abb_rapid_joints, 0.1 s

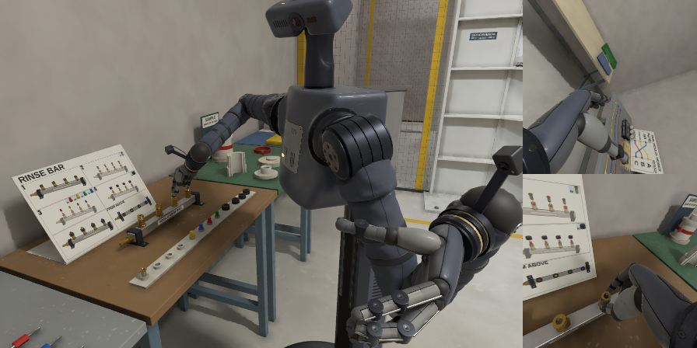R joints 71 87 -101 126 -154 78 -31, 433 -464 101, 42 5 -90, 12 -99 0, 9, tips 15 30 125, 16 61 126, 7 45 63, -11 43 56, -22 42 51. L joints -16 10 104 143 88 -85 85, 222 495 362, 95 -30 5, -29 -90 33, 96, tips 15 12 123, 21 -106 124, 4 -106 125, -13 -107 122, -28 -104 102. Torso joints 733. Base. Camera 385 766 575, -22 -92 -33, -97 25 -3
T_ROB_R: MoveAbsJ [71.2,86.7,-100.8,126.3,-154.1,78.4,-31.0], vmax, fine, tool0;
T_ROB_R: g_MoveTo 8.5;
T_ROB_R: Set_thumb [15.4,29.8,124.7];
T_ROB_R: Set_index [15.9,61.3,125.7];
T_ROB_R: Set_middle [6.8,45.2,62.8];
T_ROB_R: Set_ring [-10.5,43.2,55.8];
T_ROB_R: Set_little [-22.1,41.7,50.8];
T_ROB_L: MoveAbsJ [-16.0,9.8,103.7,142.9,87.9,-84.8,84.6], vmax, fine, tool0;
T_ROB_L: g_MoveTo 96.0;
T_ROB_L: Set_thumb [15.0,12.0,123.1];
T_ROB_L: Set_index [21.1,-105.6,124.2];
T_ROB_L: Set_middle [4.0,-106.2,125.3];
T_ROB_L: Set_ring [-12.6,-106.9,121.5];
T_ROB_L: Set_little [-28.2,-104.4,102.2];
Set_torso [733.1];
Set_base [0.0,0.0,0.0];

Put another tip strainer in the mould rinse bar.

T_ROB_R: MoveAbsJ [72.8,85.4,-98.5,129.4,-151.7,82.2,-33.2], vmax, fine, tool0;
T_ROB_R: g_MoveTo 28.4;
T_ROB_R: Set_thumb [15.0,16.1,124.2];
T_ROB_R: Set_index [14.8,76.7,125.2];
T_ROB_R: Set_middle [6.8,43.7,68.0];
T_ROB_R: Set_ring [-10.0,40.6,60.4];
T_ROB_R: Set_little [-21.6,39.6,54.4];
T_ROB_L: MoveAbsJ [-16.0,9.8,103.5,142.9,87.8,-84.8,84.6], vmax, fine, tool0;
